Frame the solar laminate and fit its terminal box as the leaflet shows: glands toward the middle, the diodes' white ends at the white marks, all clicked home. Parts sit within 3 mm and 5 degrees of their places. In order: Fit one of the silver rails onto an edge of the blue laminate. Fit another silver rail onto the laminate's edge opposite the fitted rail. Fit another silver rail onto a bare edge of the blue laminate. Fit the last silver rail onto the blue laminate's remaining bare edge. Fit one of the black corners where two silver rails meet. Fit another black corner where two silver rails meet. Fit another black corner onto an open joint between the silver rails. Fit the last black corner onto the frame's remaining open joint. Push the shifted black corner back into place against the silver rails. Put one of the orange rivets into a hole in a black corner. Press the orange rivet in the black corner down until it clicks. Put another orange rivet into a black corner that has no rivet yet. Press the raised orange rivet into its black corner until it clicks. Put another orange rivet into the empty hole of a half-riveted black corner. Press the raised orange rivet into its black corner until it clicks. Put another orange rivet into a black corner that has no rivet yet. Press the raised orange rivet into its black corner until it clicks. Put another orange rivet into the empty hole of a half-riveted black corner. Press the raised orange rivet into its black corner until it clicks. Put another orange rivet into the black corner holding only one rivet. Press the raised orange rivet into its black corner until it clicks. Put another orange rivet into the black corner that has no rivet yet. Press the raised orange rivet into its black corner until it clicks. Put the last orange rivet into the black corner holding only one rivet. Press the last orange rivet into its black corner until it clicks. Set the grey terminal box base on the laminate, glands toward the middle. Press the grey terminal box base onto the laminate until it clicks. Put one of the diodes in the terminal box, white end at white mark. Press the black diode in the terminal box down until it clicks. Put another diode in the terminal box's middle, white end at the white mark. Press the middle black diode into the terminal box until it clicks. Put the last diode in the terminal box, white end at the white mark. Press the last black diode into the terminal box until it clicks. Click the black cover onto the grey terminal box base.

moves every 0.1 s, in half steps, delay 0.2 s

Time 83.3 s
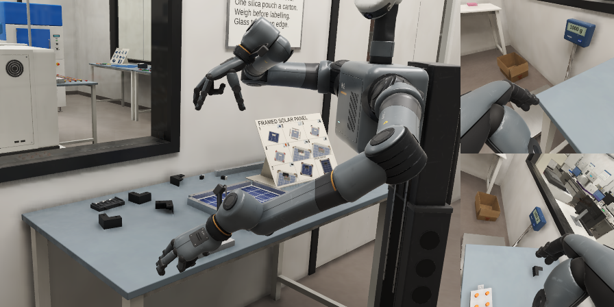C514 R495550578500600500400500495096t517487622i529606623m506607625r487540567e523533665 L478638521483582554587487547096t517513622i529396624m506393625r487460567e582555475

hold
hold
hold
hold
hold
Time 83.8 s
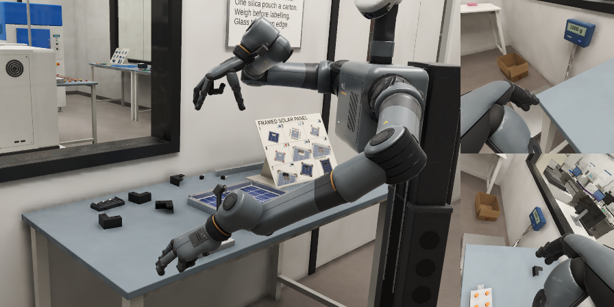C514 R495550578500600500400500495096t517487622i529606623m506607625r487540567e523533665 L478637521483582554587487547096t517513622i529396624m506393625r487460567e582555475

hold
R502508518500502500500t500502501i500499501m500498500e504494522
R502518536500504500500t500507502i499493501m500493500e511482547
R500530562502506500500t500511502i499489501m500488500e521470572
R501538586502508500500t500511501i499486501m500488500e531484585
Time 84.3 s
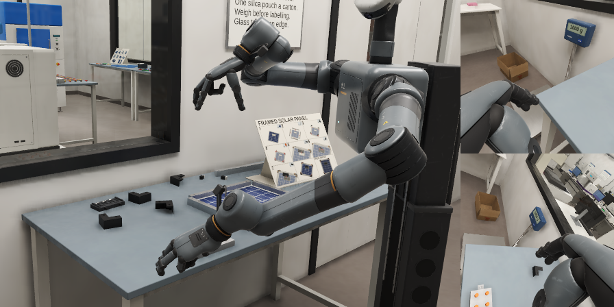C514 R495551579500600500400500495096t517488622i529605624m506607625r487540567e523532667 L478638521483582554587487547096t517513622i529396624m506393625r487460567e582555475

R503546608502512500500t500512500i499488500m500488500
R502550618504514500500t500510500i499489500m500488500
R500550623504516500500t500510500i499490500m500488500
R500550625504518500500t500511500i499490500m500488500
R503548626504520498500t500510500i500496500m500495500
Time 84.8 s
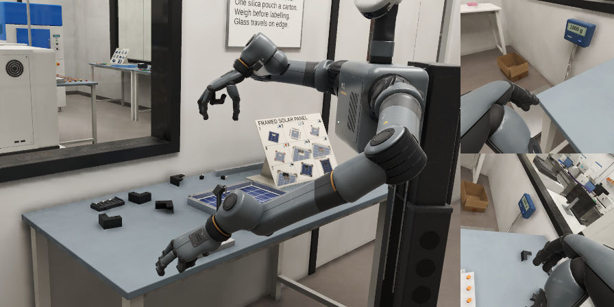C514 R496562603500600502400500504066t517505624i527586625m506588625r487540567e533532690 L478638521483582554587487547096t517513622i529396624m506393625r487460567e582555475

R502544622504520498500t500498500
R501540612506518499500t500510499i499493499m500493499r500500499
R502536600506516499500t500501500i500497500m500497500e573502547
R502536598504516500500t500503500m500499500e575524543
R499538611504520500500e582510540
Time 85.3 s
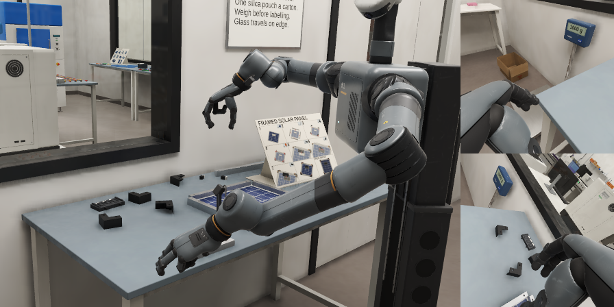C514 R496574636501600506402500521046t517514624i526577625m506577624r487540567e554533713 L478637521483582554587487547096t517513622i529396624m506393625r487460567e582555475

R500542623504522498500r500500501e590472535
R503542628506522497500e585440522
R503542626506522499500
R501540627504522500500
R501542627504522498500
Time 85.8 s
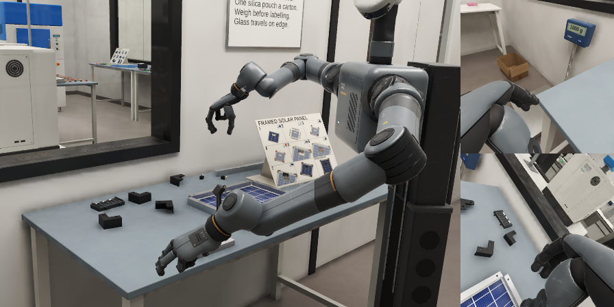C514 R496585667504599509408500538042t517517624i526576625m506576624r487540567e577529723 L478637521483582554587487547096t517513622i529396624m506393625r487460567e582555475

R501542629506522497500
R501542629504522498500
R501544629504522498500
R503544628504522498500
R503544626504520498500
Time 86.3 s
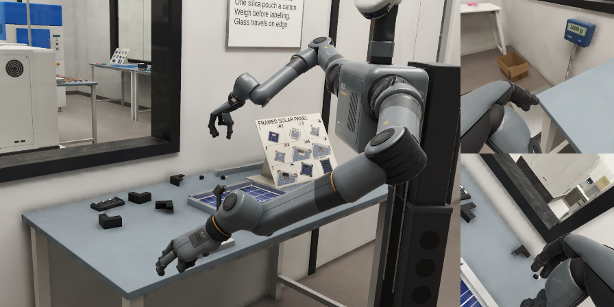C514 R497596701508599512417500556042t517517624i526576625m506576624r487540567e589515722 L478638521483582554587487547096t517513622i529396624m506393625r487460567e582555475

R500544625506518499500
R500546625504518500500
R502550622504518498500
R500552623504516498500
R502556616504514498500
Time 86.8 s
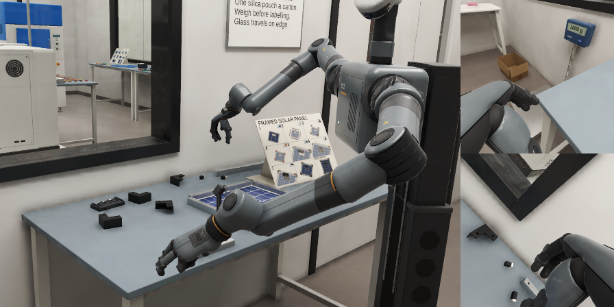C514 R497608736513598513429500570042t517517624i526576625m506576624r487540567e589518723 L478638521483582554587487547096t517513622i529396624m506393625r487460567e582555475

R502554602502512500500
R500546580502510500500
R499536554
R499526528502502500500
R499512510
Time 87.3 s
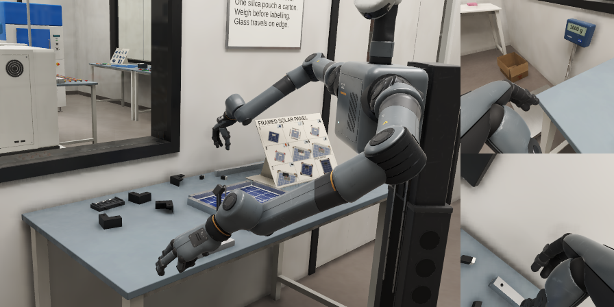C514 R498621765517598513439500579042t517517624i526576625m506576624r487540567e585532725 L478638521483582554587487547096t517513622i529396624m506393625r487460567e582555475

hold
R500500498
hold
hold
hold
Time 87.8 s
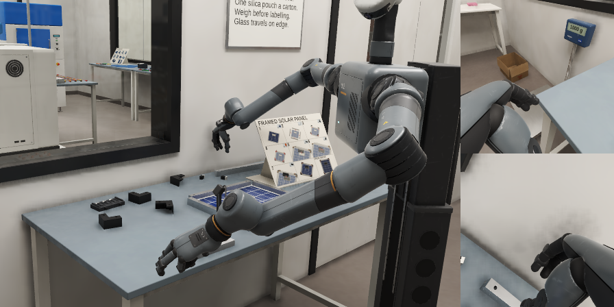C514 R498625769517598514439500579042t517517624i526576625m506576624r487540567e584536725 L478638521483582554587487547096t517513622i529396624m506393625r487460567e582555475

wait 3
R500518500
R500538500
R500560500
R498572500e481546494
R500564500e483544494
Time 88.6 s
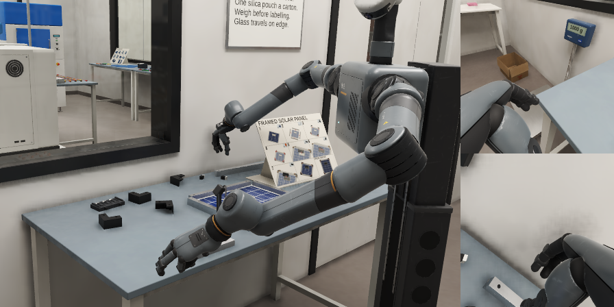C514 R498629769517598513439500579042t517517624i526576625m506576624r487540567e583539725 L478638521483582554587487547096t517513622i529396624m506393625r487460567e582555475

R500544500e489534495
R502524498
hold
hold
hold
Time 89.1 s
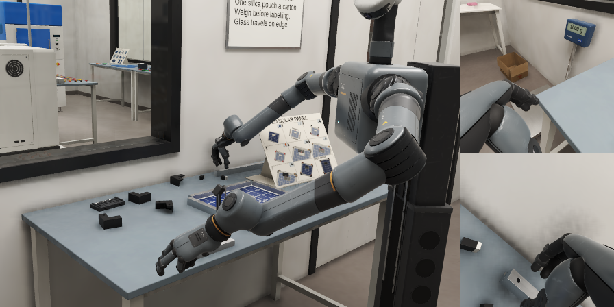C514 R498643769517598513439500579042t517517624i526576625m506576624r487540567e580549723 L478638521483582554587487547096t517513622i529396624m506393625r487460567e582555475

hold
hold
R500500502
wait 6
R502506504500498500500t500506500i499494500m500495500
R501512506500496500500
R500522504500496500500t500506500i499494500m500495500
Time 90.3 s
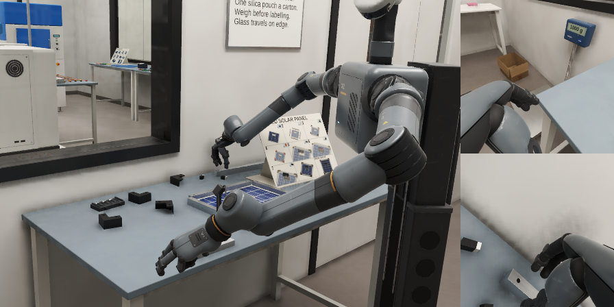C514 R498643769517598513439499579042t517517624i526575625m506576624r487540567e580549723 L478638521483582554587487547096t517513622i529396624m506393625r487460567e582555475

R500526502t500505500i499494500m500495500
R500522502t500505500i499494500m500495500
R500514500t500505500i499494500m500495500
Rt500505500i499494500m500495500
Rt500506500i499494500m500495500
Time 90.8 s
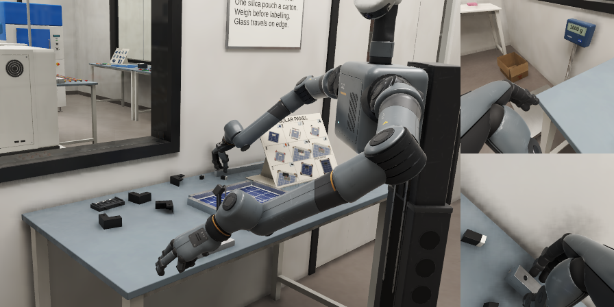C514 R498648770517598514437500578023t517526624i525565625m506567625r487540567e579553722 L478638521483582554587487547096t517513622i529396624m506393625r487460567e582555475

Rt500501499m500495500
Ri500499499m500495500
Rt500501499m500495500
Rt501511498i499493498m500498499r500500499
Rt502527491i499485495m500491495r500500497
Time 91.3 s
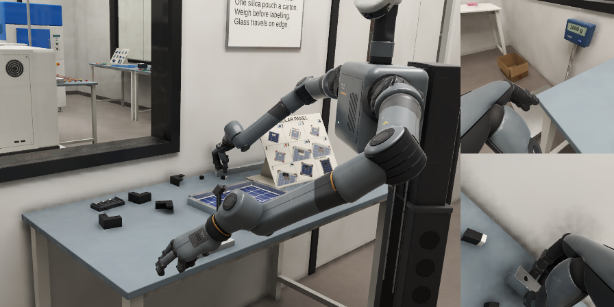C514 R498649771516598514437499578017t517527624i525561625m506560625r487540567e579553722 L478638521483582554587487547096t517513622i529396624m506393625r487460567e582555475

Rt505539483i498479492m500484491
Rt506542479i498477490m500482490r500500497
Ri498476490r500500497
Rt506540480m500482490r500500497
Ri498476489r500500497
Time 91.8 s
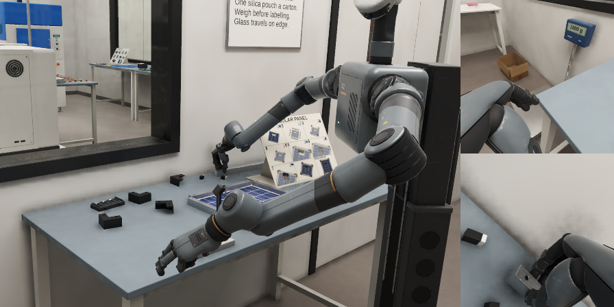C514 R498649770516598514437500578012t516531623i525559625m506560624r487540563e579553722 L478638521483582554587487547096t517513622i529396624m506393625r487460567e582555475

Rr500500497
hold
R500496500r500501497
R500490500
R500478500
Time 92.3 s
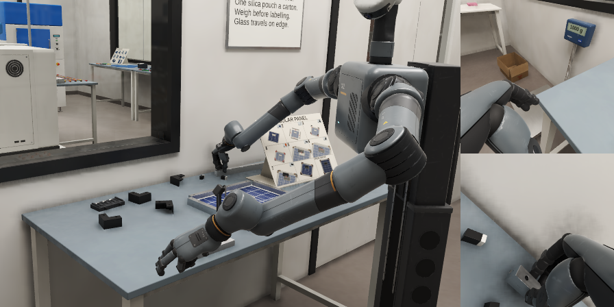C514 R498649770516598514437500578012t516531623i525559625m506560624r487541559e579553722 L478638521483582554587487547096t517513622i529396624m506393625r487460567e582555475

R500462500r500501499
R500450500
R500446500
R500456500
R500476500
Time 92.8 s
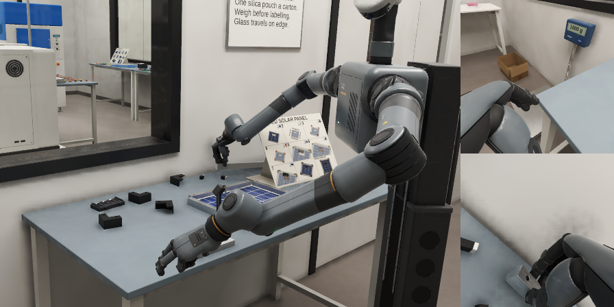C514 R498640770516598514437499578012t516531623i525559625m506560624r487542557e581548724 L478638521483582554587487547096t517513622i529396624m506393625r487460567e582555475

hold
hold
R500500500
hold
hold
Rt508540480i498475488m500484492r500501500
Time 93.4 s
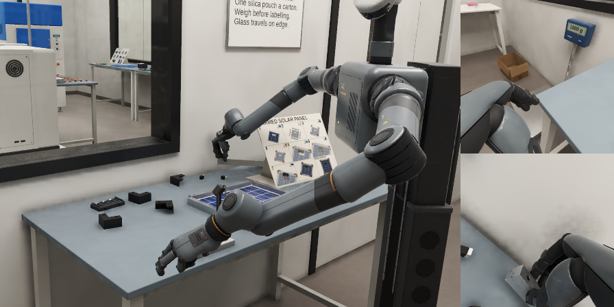C514 R498636770516598514437500578011t515531623i525559625m506558623r486542557e582544724 L478638521483582554587487547096t517513622i529396624m506393625r487460567e582555475

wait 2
R493484491
R482468482
R469450469
R459438456502498500500
R446424439
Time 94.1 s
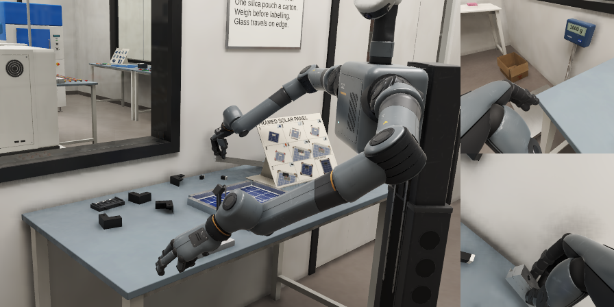C514 R495632768516598514437499578011t516531623i525559625m506558624r486543557e581542724 L478637521483582554587487547096t517513622i529396624m506393625r487460567e582555475

R435420430504500498500
R426428421504500498500e455508488
R421442413504498500500t510539480e444516483
R419462410504498500500
R425480409504498498500
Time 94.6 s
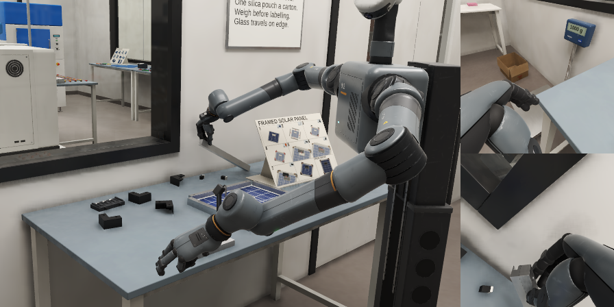C514 R478613750516597516437497578011t514532623i525559625m506558624r486543557e576540723 L478637521483582554587487547096t517513622i529396624m506393625r487460567e582555475

R444492403504498498500t510536482i498470486m500497499
R470496397504500500500t510533484i498470486m500498499
R503498387504500500500
R526498379504498500500
R548498381506498499500e496502498
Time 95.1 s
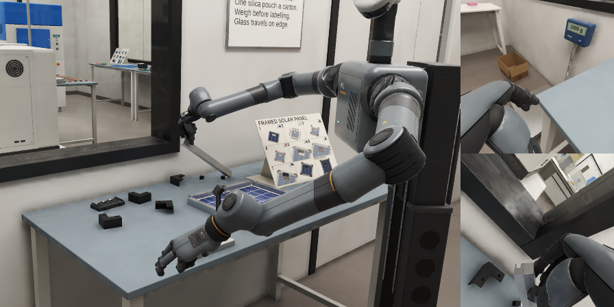C514 R464609724517597520436495577002t515535622i525562626m506546618r486543557e561548716 L477638521483582554587486547096t517513622i529396624m506393625r487460567e582555475

R561500385506500497500
R569500389504500498500
R574500394504498498500
R578500398504498498500
R582502399504500498500
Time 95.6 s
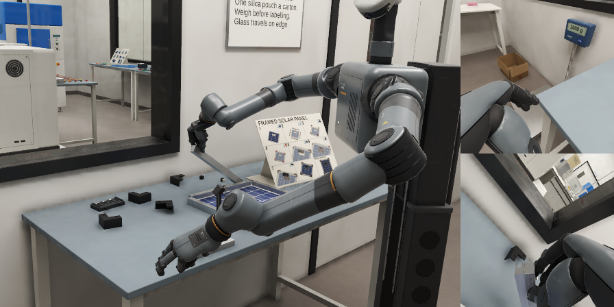C514 R478609693516596525435491576002t515535622i525562626m506546618r486543557e560551715 L478638521483582554587487547096t517513622i529396624m506393625r487460567e582555475

R581504403504500496500t512533483e484530481
R575504406504500496500e464492479
R573502406504500498500t513534482i498470485e435436470
R575504408504500498500t512533483e419406458
R575506410504500496500t508532484e413408436
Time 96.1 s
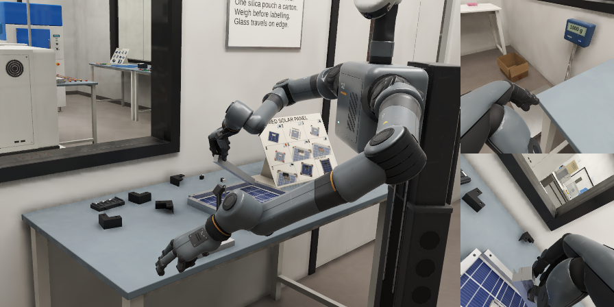C514 R499609666516595529434489574002t517535622i525563626m506545617r486543557e557555712 L478638521483582554587487547096t517513622i529396624m506393625r487460567e582555475

R581510405504500496500e409426413
R583512403504502498500e415448396 Le500502500
R585518401504502498500e422468379 Le500502500
R579530406504500498500t508531485i497467484e435488372
R568546417e451494370
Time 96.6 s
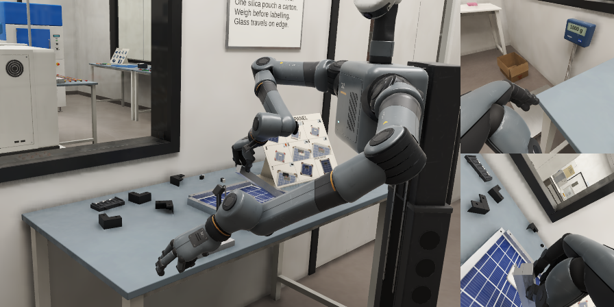C514 R520612641516593532433486573001t518536622i525563626m506544617r486543557e534535693 L478638521483582554587487547096t517513622i529396624m506393625r487460567e582555475

R554568432502500496500e465494369
R543592447502500498500e476500364
R529602465502500498500e492512376
R516598480e502534415
R507582491500502500500e505548453
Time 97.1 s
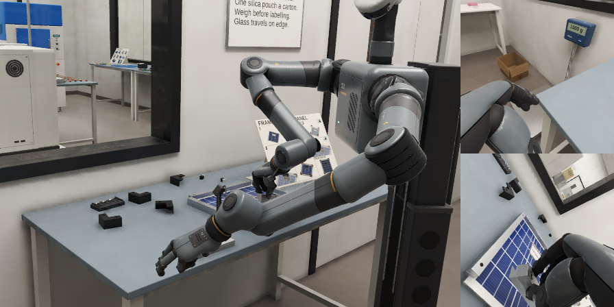C514 R535629623517592536432484572001t518536622i525563626m506544617r486543557e522533657 L478637521483582554587487547096t517513622i529396624m506393625r487460567e582556475

R502556498
R500534500
R502514500
hold
hold
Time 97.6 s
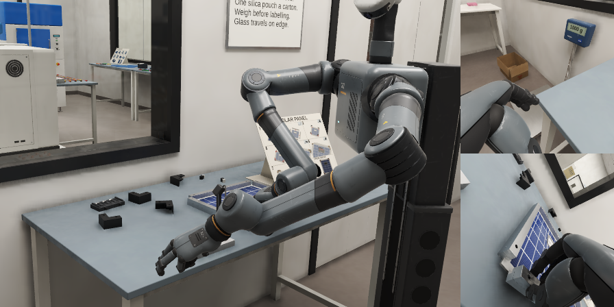C514 R537646621517591537433484572001t518536622i525563626m506544616r486543557e523543643 L478638521483582554587487547096t517513622i529396624m506393625r487460567e582555475

hold
hold
Rt507531486i497466483
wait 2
R500500500
hold
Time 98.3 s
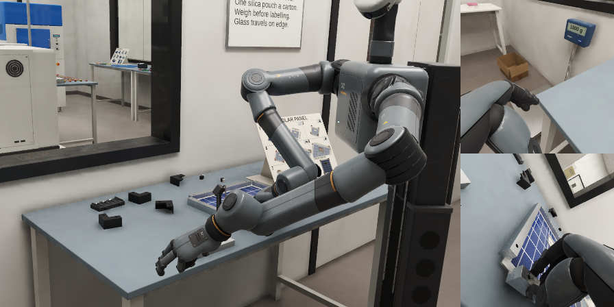C514 R537646621517591537433484572001t518535623i525563626m506544616r486543557e523543644 L478638521483582554587487547096t517513622i529396624m506393625r487460567e582555475

hold
hold
hold
hold
hold
Rt507530486
hold
hold
hold
hold
hold
hold
hold
hold
hold
hold
hold
Rt506529487
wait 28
Rt505529487
hold
hold
hold
hold
hold
hold
hold
hold
hold
hold
hold
hold
hold
hold
hold
hold
hold
hold
hold
hold
hold
hold
hold
R499498494500504502500
R499498488500512504500
R499498486502516504500
R503500488502516502500e502520504
